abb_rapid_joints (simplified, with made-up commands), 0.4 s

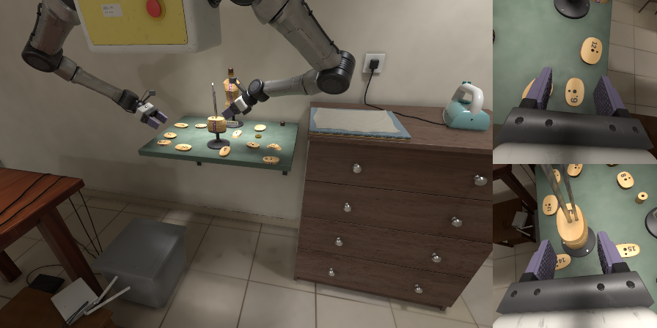R joints 31 44 -76 108 81 -29 131, 352 -63 985, 4 81 -58, 100 -5 0, 62. L joints 19 63 -70 97 130 -36 71, 314 272 928, 3 -81 -59, -100 -4 0, 63. Torso joints 573. Base. Camera -642 -407 1340, 83 23 -51, 25 -97 -3
T_ROB_R: MoveAbsJ [30.6,44.5,-75.8,108.4,80.6,-29.5,131.0], v10, fine, tool0;
T_ROB_R: g_MoveTo 62.3;
T_ROB_L: MoveAbsJ [19.4,63.4,-70.4,96.7,129.9,-35.5,71.5], v10, fine, tool0;
T_ROB_L: g_MoveTo 63.4;
Set_torso [572.9];
Set_base [0.0,0.0,0.0];

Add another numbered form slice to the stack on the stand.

T_ROB_R: MoveAbsJ [28.2,48.0,-73.8,109.6,79.1,-25.9,134.1], v80, fine, tool0;
T_ROB_L: MoveAbsJ [14.6,60.7,-68.4,92.3,132.7,-34.8,65.4], v100, fine, tool0;
Set_base [0.0,-0.2,0.0];
